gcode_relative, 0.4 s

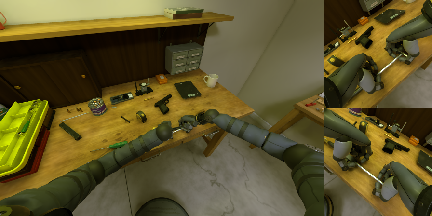R 545 -105 -5, -16 20 -97, 78 63 0, 3, tips 18 34 106, 18 60 107, 7 43 74, -10 40 66, -21 39 60. L 508 -29 6, 4 -24 -97, -98 -19 0, 9, tips 17 -30 106, 18 -63 108, 6 -43 74, -10 -40 66, -21 -39 60. Head 3 46. Camera 130 4 615, 69 4 -72, 5 -100 0

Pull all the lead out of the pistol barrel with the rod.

T1 G91 G1 X0.0 Y0.0 Z0.0 A0.0 B0.0 C0.0 S0.0
T1 M100 (thumb) 0.2 4.1 -2.0
T1 M100 (index) 1.6 -4.1 -2.1
T1 M100 (middle) 0.0 0.0 -1.1
T1 M100 (little) -0.3 0.0 -1.0
T2 G91 G1 X-0.1 Y-1.1 Z-4.8 A-0.4 B0.0 C0.2 S0.3
T2 M100 (thumb) 0.9 -5.0 -0.1
T2 M100 (index) 0.8 5.8 0.1
